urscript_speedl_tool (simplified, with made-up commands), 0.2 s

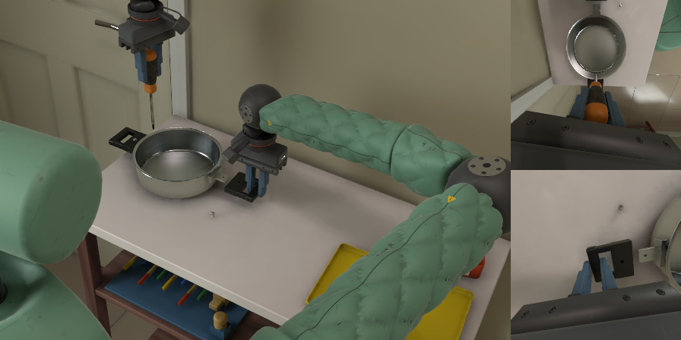R 41 923 1092, 0 100 -1, -87 0 49, 17. L -192 723 1222, -1 100 0, -67 0 -75, 28. Base. Camera 972, 3 62 78, 100 -4 0

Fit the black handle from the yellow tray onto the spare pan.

right: speedl(in_tool([0.006, 0.028, -0.012, 0.00, 0.00, 0.00]), a=5)
right: rq_move(255)
left: speedl(in_tool([0.000, 0.000, 0.000, 0.00, 0.00, 0.00]), a=5)
left: rq_move(255)
set_base([0.000, 0.000, 0.00])
